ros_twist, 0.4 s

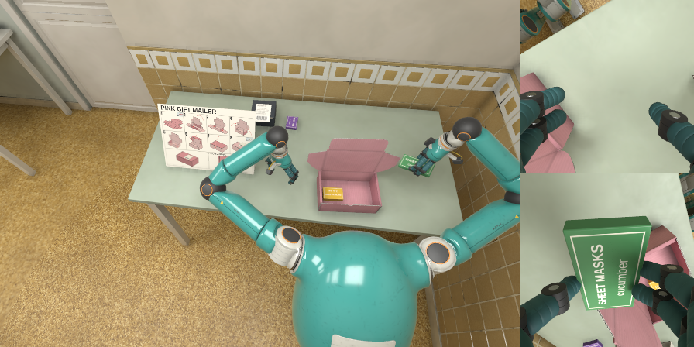R 435 -231 242, 11 18 -98, -88 48 -1, 49, tips 0 -33 145, 12 36 147, -12 30 146. L 394 263 172, -1 -9 -100, 53 85 -8, 77, tips 0 48 146, 12 -46 147, -12 -46 147. Base. Camera -196 262 1174, 50 7 -86, 9 -100 -3

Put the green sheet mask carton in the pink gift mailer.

right_twist: {linear: {x: -0.051, y: 0.183, z: -0.069}, angular: {x: 0.04, y: -0.01, z: 0.63}}
right_gripper: {position: 0.034}
right_thumb: {thumb_x: 0.000, thumb_y: 0.000, thumb_z: 0.000}
right_index: {index_x: 0.000, index_y: 0.000, index_z: 0.000}
right_middle: {middle_x: 0.000, middle_y: 0.000, middle_z: 0.000}
left_twist: {linear: {x: 0.000, y: 0.000, z: 0.000}, angular: {x: 0.00, y: 0.00, z: 0.00}}
left_gripper: {position: 0.077}
left_thumb: {thumb_x: 0.000, thumb_y: 0.000, thumb_z: 0.000}
left_index: {index_x: 0.000, index_y: 0.000, index_z: 0.000}
left_middle: {middle_x: 0.000, middle_y: 0.000, middle_z: 0.000}
cmd_vel: {linear: {x: 0.000, y: 0.000}, angular: {z: 0.000}}
